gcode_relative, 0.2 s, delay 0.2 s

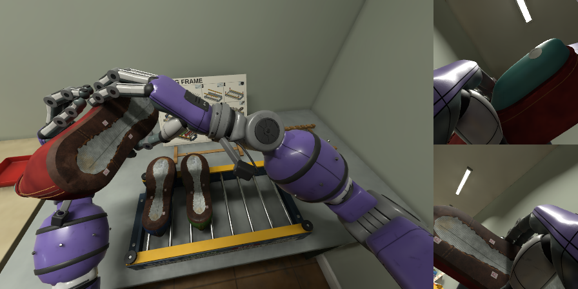R 327 174 405, -16 92 -35, 8 36 93, 73, tips 15 2 125, 20 89 126, 4 91 125, -13 94 122. L 320 203 395, 16 -93 33, -6 -34 -94, 91, tips 16 8 124, 21 -95 127, 3 -101 126, -13 -102 122. Base. Head 6 46. Camera 149 8 557, 69 7 -72, 10 -100 0

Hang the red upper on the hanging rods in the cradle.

T1 G91 G1 X0.0 Y0.0 Z0.0 A0.0 B0.0 C0.0 S58.5
T2 G91 G1 X-0.8 Y4.0 Z-1.5 A0.0 B0.0 C0.0 S95.3
T2 M100 (thumb) 0.1 -1.0 0.4
